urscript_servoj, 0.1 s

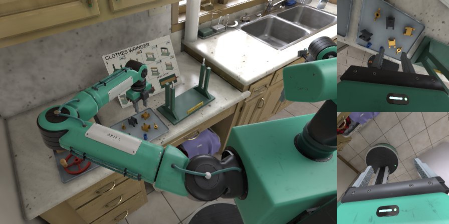R joints 103 63 -77 137 -67 102 -103, 365 -251 278, 0 0 -100, 0 -100 0, 110. L joints 110 62 -114 106 98 -83 79, 553 369 155, -1 0 -100, 62 -79 -1, 44. Torso joints 589. Base. Camera -145 378 856, 67 -13 -73, -20 -98 0
servoj([1.8051, 1.0988, -1.3357, 2.3872, -1.1710, 1.7858, -1.7956]) # right
rq_move(0) # right
servoj([1.9264, 1.0884, -1.9830, 1.8496, 1.7031, -1.4404, 1.3838]) # left
rq_move(154) # left
set_torso([0.589])
set_base([0.000, 0.000, 0.0000])

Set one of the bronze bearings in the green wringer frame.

servoj([1.8052, 1.0973, -1.3363, 2.3856, -1.1683, 1.7889, -1.7952]) # right
servoj([1.8881, 1.0972, -2.0261, 1.8810, 1.6593, -1.3695, 1.5554]) # left
set_base([0.000, 0.000, -0.0001])
